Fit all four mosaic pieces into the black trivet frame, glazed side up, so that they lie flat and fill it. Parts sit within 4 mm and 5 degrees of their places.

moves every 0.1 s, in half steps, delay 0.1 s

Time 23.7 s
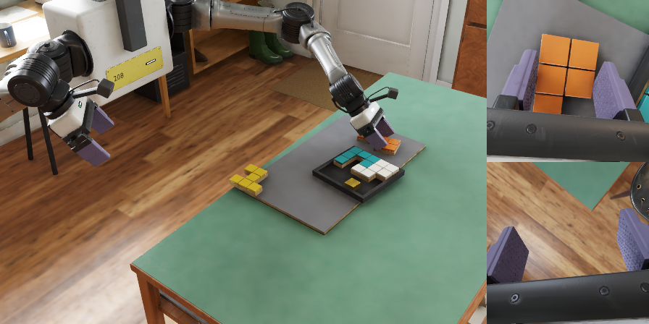C534 R424642488550586513509510401094e336645506 L592712585559573466450500414058e538655674

L500500500500500500490
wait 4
L495482496501508503500
L489464491503516503500
L483458484506526507500
L478466480507532509500
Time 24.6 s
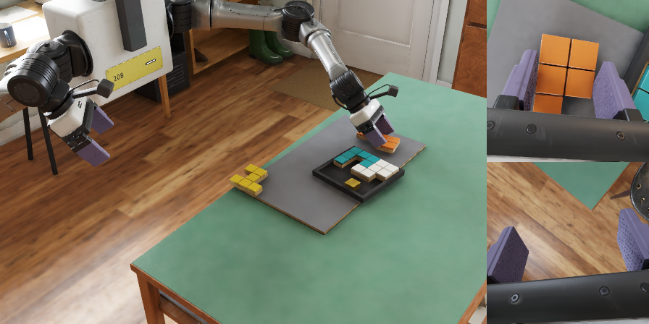C534 R424642488550586513509510401094e336645506 L591708584556574463445500416058e538653675

L473472477507536509500
L473476477508538508500
L472482479508538508500
L473484477508538508500
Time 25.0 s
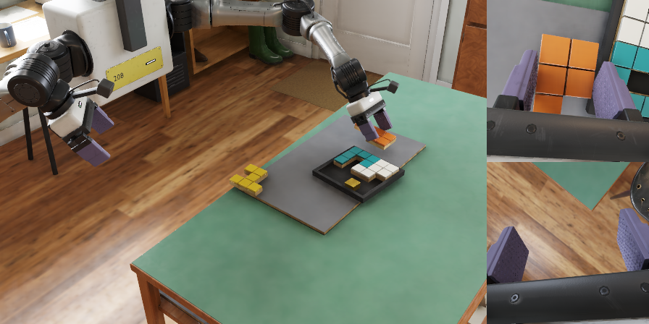C534 R424642488550586513509510401094e336645506 L586702580541579455426500433058e538649675

L472486479508538506500
L472486479507538503500
L474488480507538503500
L472490479506538502500
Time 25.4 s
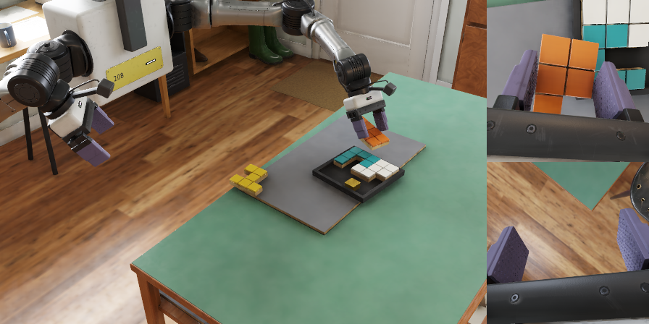C534 R424642488550586513509510401094e336645506 L579699575523584450409500458058e538649672

L473492477504538502500
L472494479504538502500
L474492480502538501500
L472492479500540500500
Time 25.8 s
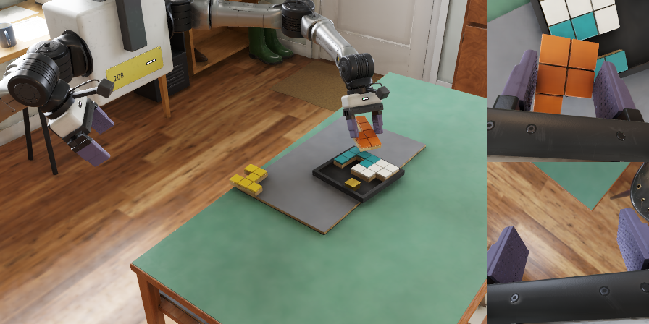C534 R424642488550586513509510401094e336645506 L574697570508586449401500485058e537650668

L474494480498540499500
L474496480498538499500
L472498479496538500500
L472496479495538502500
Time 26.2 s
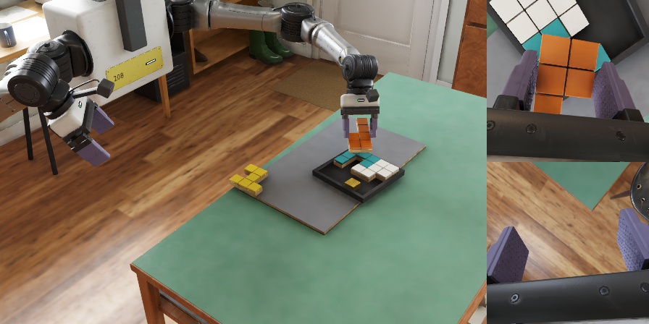C534 R424642488550586513509510401094e336645506 L569696567495585448401500510058e537652665

L474498480495538502500
L474498480493538501500
L472502479492538503500
L471502481491538505500
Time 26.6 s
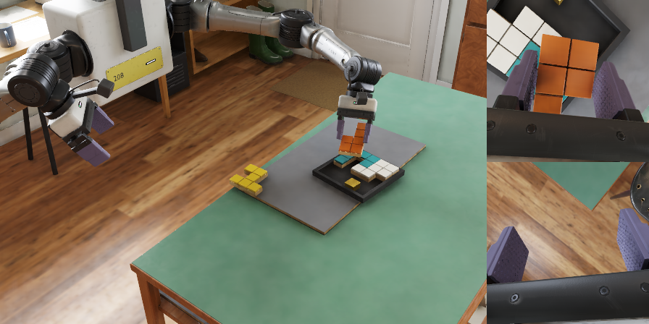C534 R424642488550586513509510401094e336645506 L563696562479583448407500537058e535654659

L471504481491536507500
L473506482491536507500
L473512482491536507500
L475516483491536507500
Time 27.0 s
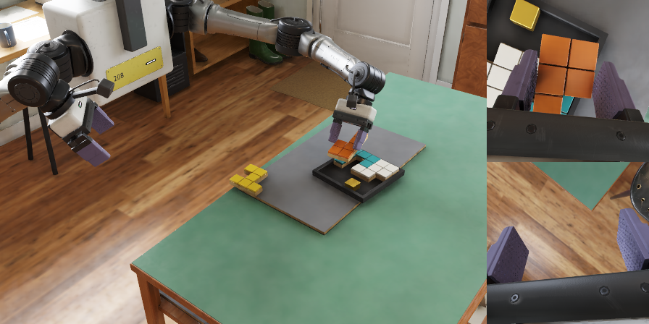C534 R424642488550586513509510401094e336645506 L557697559462578451421500561058e532658651

L480526487493528506500
L484528491496520505500
L493518497
L498506499
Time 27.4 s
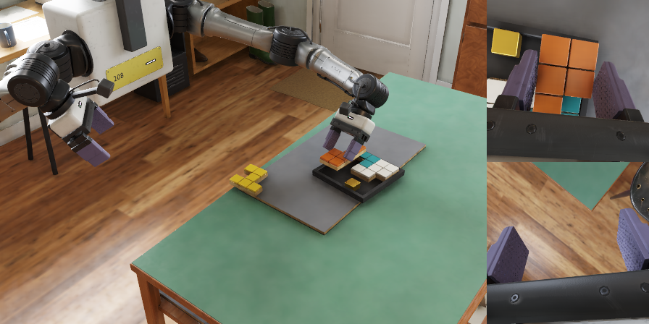C534 R424642488550586513509510401094e336645506 L552702556449574456435500576058e528661642

L503500499500500500500
hold
hold
L498504499
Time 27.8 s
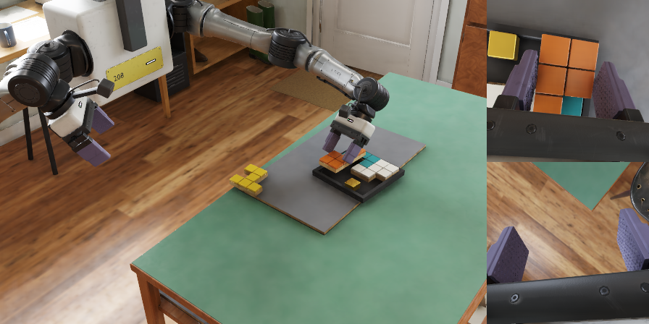C534 R424642488550586513509510401094e336645506 L552703555448573457436500577058e527661640

L499510497
L501514498
L501514498
L500516500
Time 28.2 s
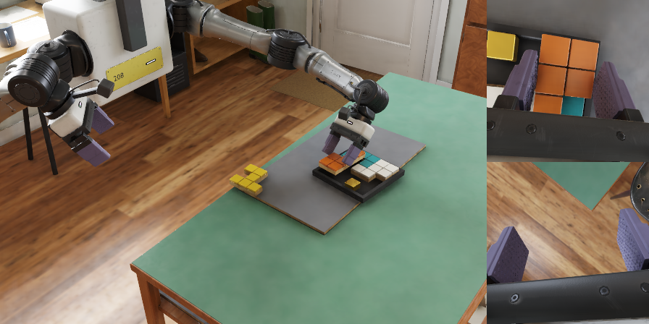C534 R424642488550586513509510401094e336645506 L552705555448573457436500577058e526663639

L500518500
L500518500
L500516500
L500510500
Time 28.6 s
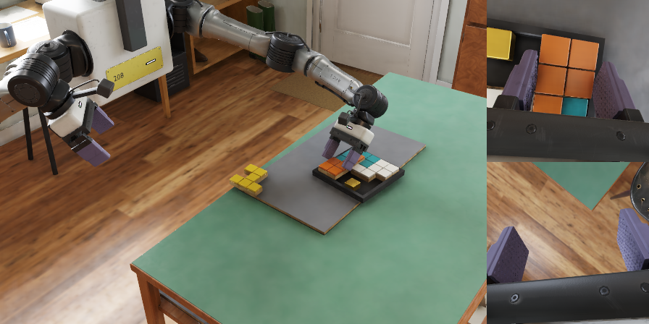C534 R424642488550586513509510401094e336645506 L552708555448573457436500577058e526664638

hold
hold
L500500500500500500510
hold
hold
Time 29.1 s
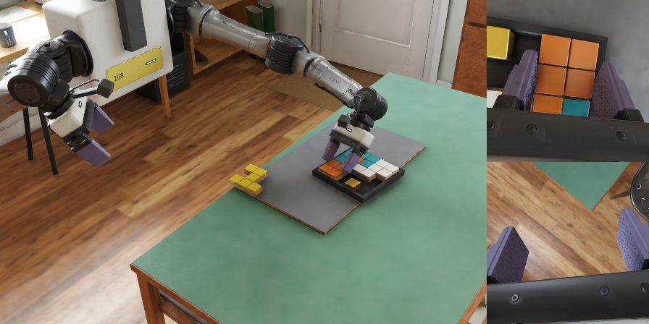C534 R424642488550586513509510401094e336645506 L552710555448573457436500577058e525665638

hold
hold
hold
L500498500
L500484500
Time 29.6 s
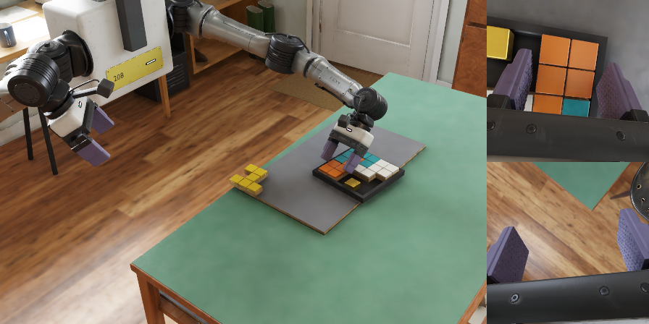C534 R424642488550586513509510401094e336645506 L552709555448573457436500577068e525665638

L498470499
L483464499499498502500
L459466495497496503479
L425472492496494505500e528500562
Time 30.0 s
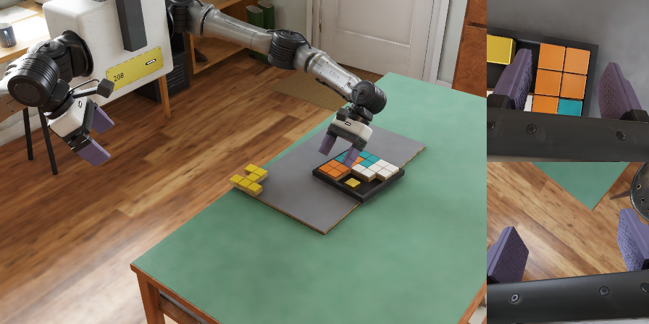C534 R424642488550586513509510401094e336645506 L549704555448573456435500576068e527663641

L400478490495494507500
L387486489494492508500
L387492489492492508500
L386496488492492508500
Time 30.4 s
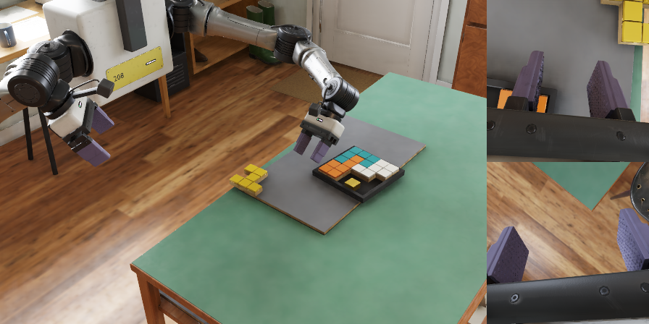C534 R424642488550586513509510401094e336645506 L529699552447569450431500573047e532664653

L386500488492492508500
L386506486492490508500
L392512488492490508500
L413518491495494507500
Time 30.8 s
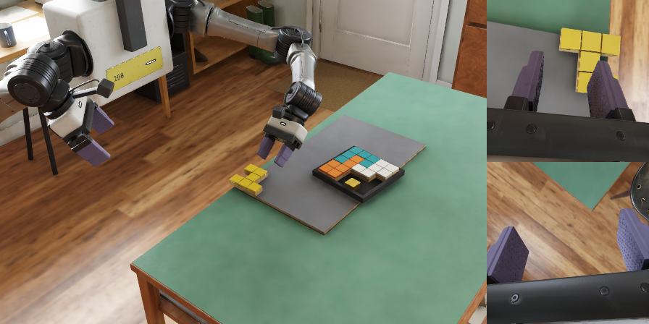C534 R424642488550586513509510401094e336645506 L502700549448563442426500567047e532668658

L441520494496496505500
L471514496
hold
hold
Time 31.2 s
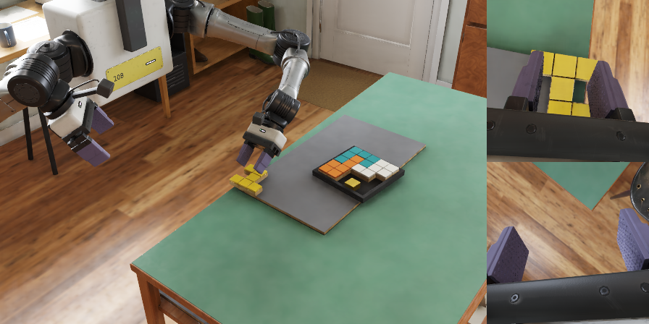C534 R424642488550586513509510401094e336645506 L494703549448561440425500566047e532670657

hold
hold
L500520500
L498538499
L498540499
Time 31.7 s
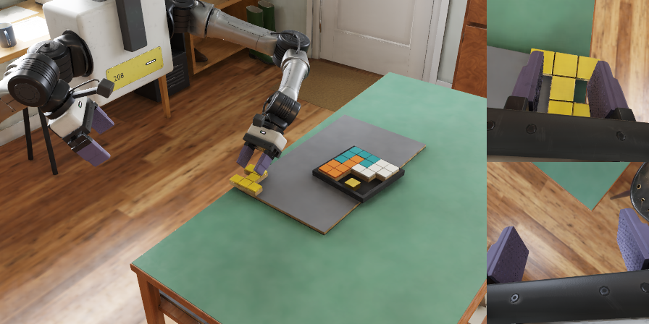C534 R424642488550586513509510401094e336645506 L495706549447561440425500566047e531670657

L500524500
L502512501
hold
hold
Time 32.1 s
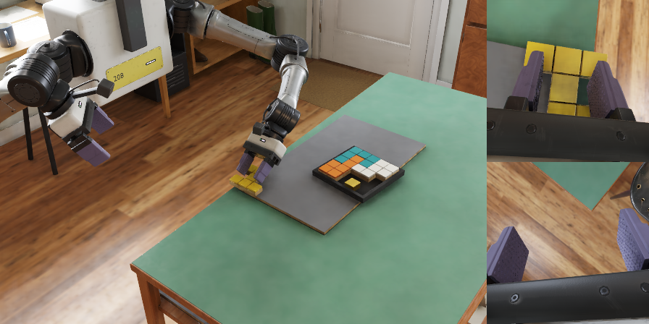C534 R424642488550586513509510401094e336645506 L494710549447560440425500566047e530674657

L500500500500500500460
L500500500500500500460
L500500500500500500460
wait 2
L500502500500500500460
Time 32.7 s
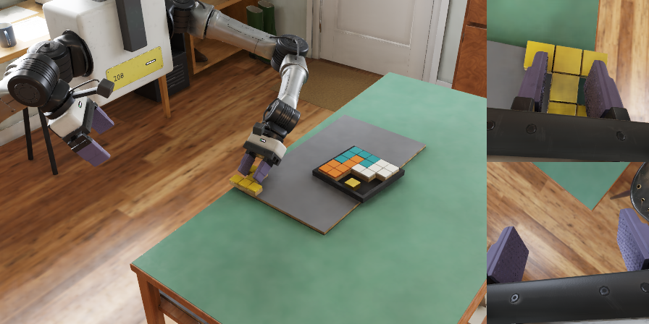C534 R424642488550586513509510401094e336645506 L494710549447560440425500566036e530674657

hold
hold
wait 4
L512482498503494497500e507476499
L524466495504488495500e513456499
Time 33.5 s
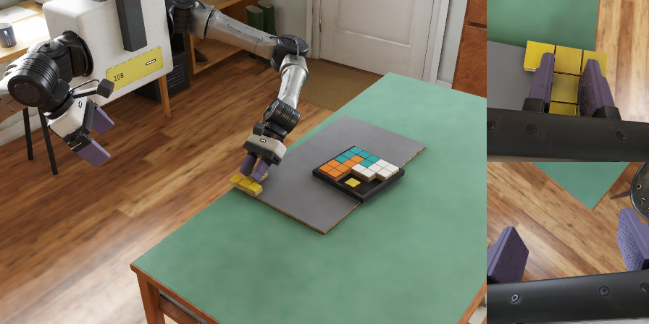C534 R424642488550586513509510401094e336645506 L494710549447560440425500566028e530674657

L544456493508478492500
L558464492512470492500
L563470490512466492500
L563480490511466494500
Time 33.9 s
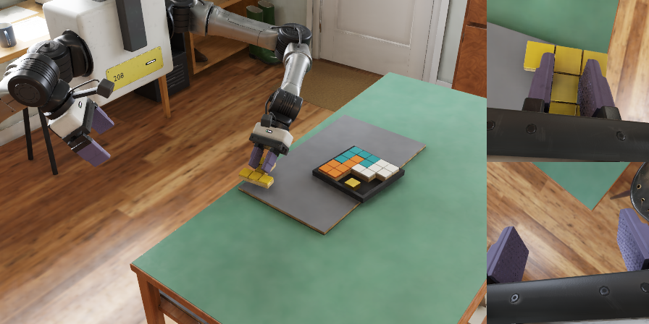C534 R424642488550586513509510401094e336645506 L502703547459566437416500554028e533663657

L565484491511464494500
L566486494511464496500
L566486494510464498500
L567490492508464497500
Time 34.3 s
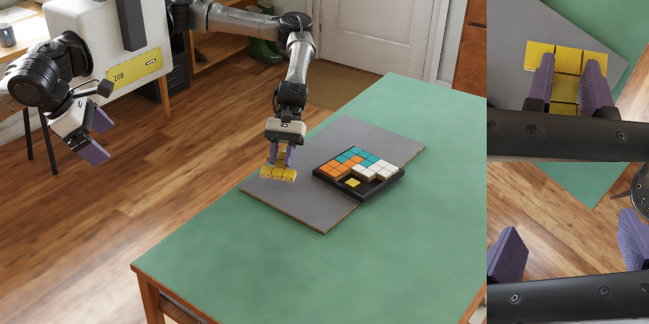C534 R424642488550586513509510401094e336645506 L516700546478573435405500531028e534655656

L566490489505462498500
L567492492503462499500
L567494492500462500500
L567494492498464499500
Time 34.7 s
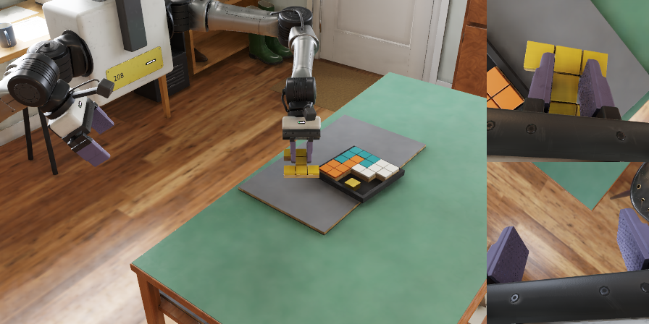C534 R424642488550586513509510401094e336645506 L530698544497576435400500505028e534651655

L567494492496464498500
L567496492494462498500
L567498492492464499500
L566500494491464496500
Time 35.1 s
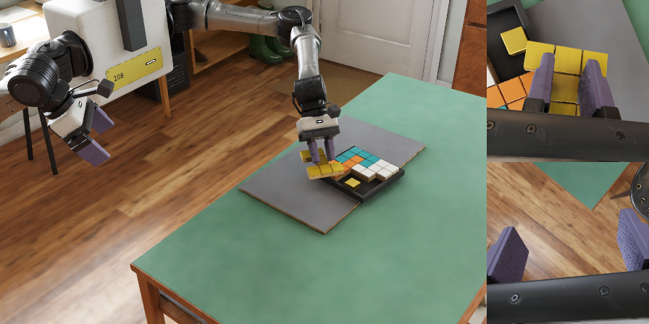C534 R424642488550586513509510401094e336645506 L544697542515574434402500478028e534650653

L564502493489464495500
L562504492487464494500e494510484
L562508492486466492500e493512482
L561512494487468490500
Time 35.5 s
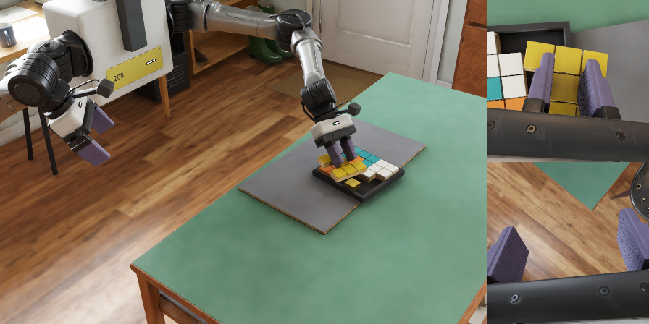C534 R424642488550586513509510401094e336645506 L558697540534568435411500453028e533652650

L547520496490474493500
L532522496493482495500
L516516498497490497500
hold
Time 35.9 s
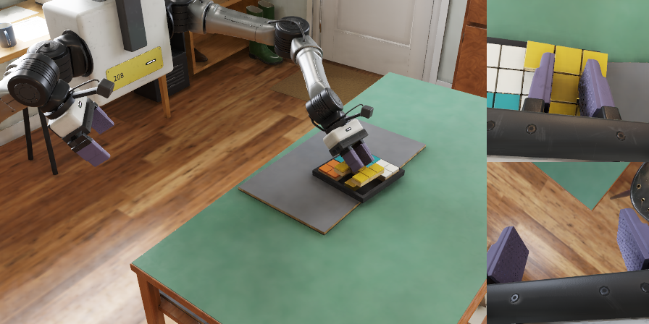C534 R424642488550586513509510401094e336645506 L568701539549561438422500438028e531657647

hold
L502504501
L502508501
L500512500
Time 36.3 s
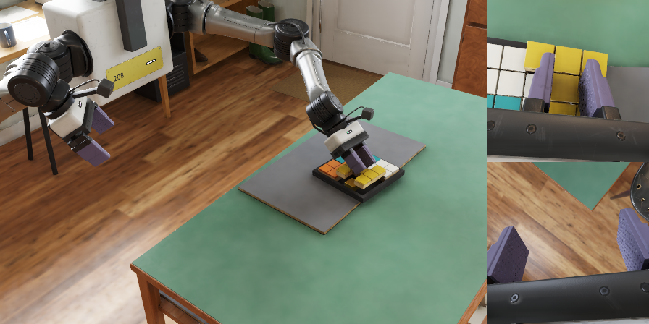C534 R424642488550586513509510401094e336645506 L569702539551561439423500436028e531658646

L499514502
L500514500
L500512500
L500512500
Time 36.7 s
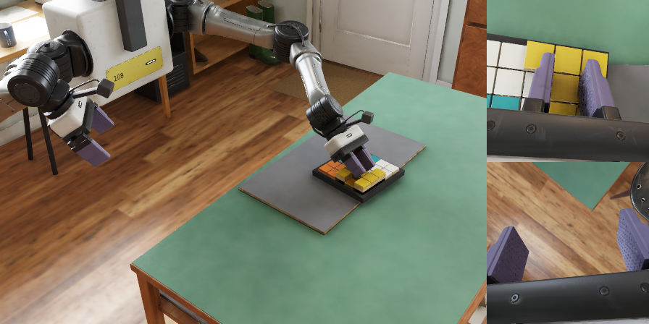C534 R424642488550586513509510401094e336645506 L569705539551561439423500436028e530659646

L500512500
L500508500
hold
hold
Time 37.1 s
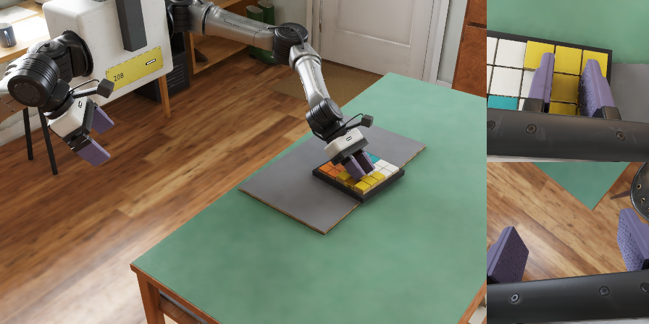C534 R424642488550586513509510401094e336645506 L569707539551561439423500436028e530661646

hold
L500500500500500500510
hold
hold
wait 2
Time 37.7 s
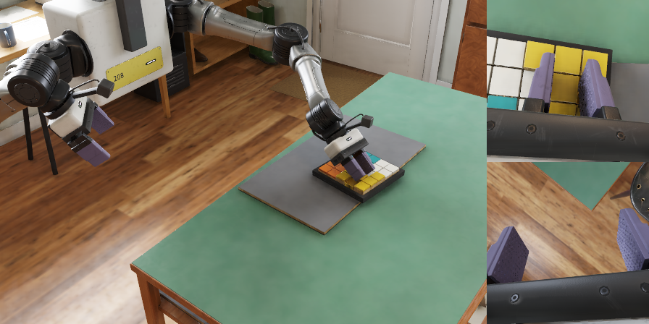C534 R424642488550586513509510401094e336645506 L569707539551561439423500436033e530661646

hold
L500494500
L500480500
L499458502498500499540
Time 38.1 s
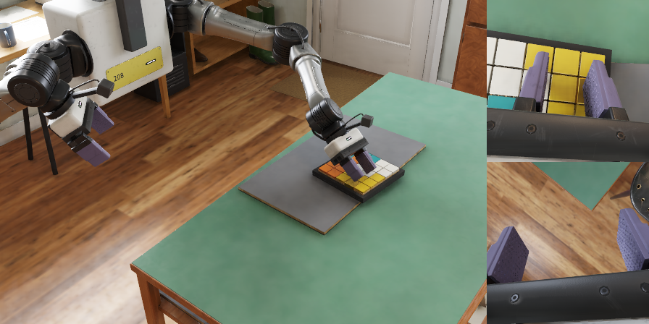C534 R424642488550586513509510401094e336645506 L569706539551561439423500436038e530661646

L496434505498500499540
L491420511500500500540e514454517
L487418516502500501538e514450523
L482426523e514454528
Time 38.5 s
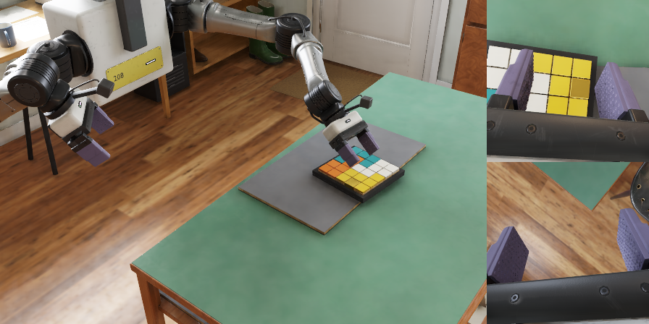C534 R424642488550586513509510401094e336645506 L567690542551561439423500436074e533651650

L476434525
L477444527
L481452524
L485470515
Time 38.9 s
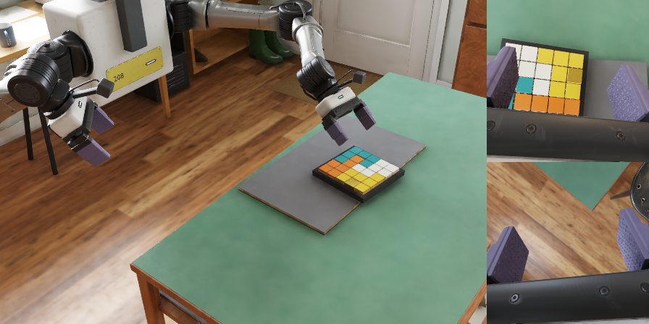C534 R424642488550586513509510401094e336645506 L562678547551561439423500436094e535645657

L492486508
hold
hold
hold
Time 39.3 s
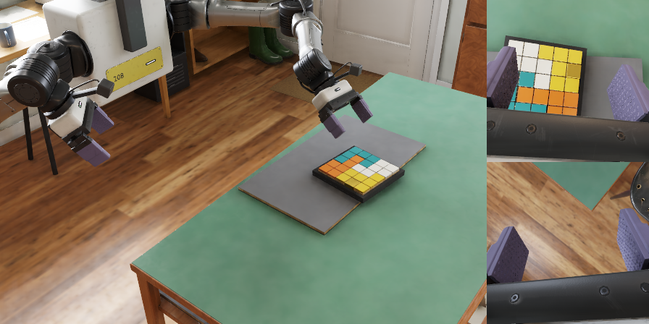C534 R424642488550586513509510401094e336645506 L561676548551561439423500436094e536644658

hold
hold
hold
hold
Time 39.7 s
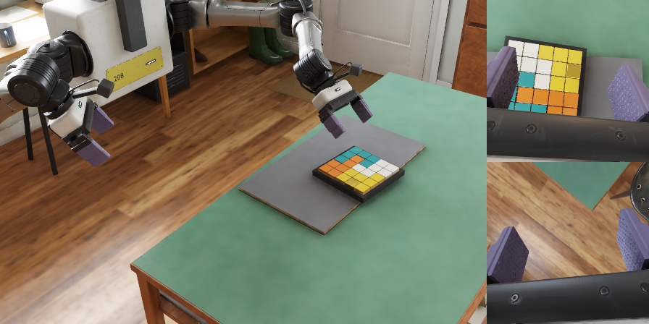C534 R424642488550586513509510401094e336645506 L561676548551561439423500436094e536644658

hold
hold
hold
hold
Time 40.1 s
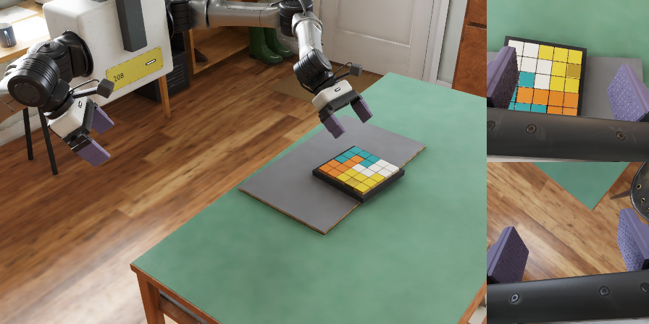C534 R424642488550586513509510401094e336645506 L561676548551561439423500436094e536644658

done
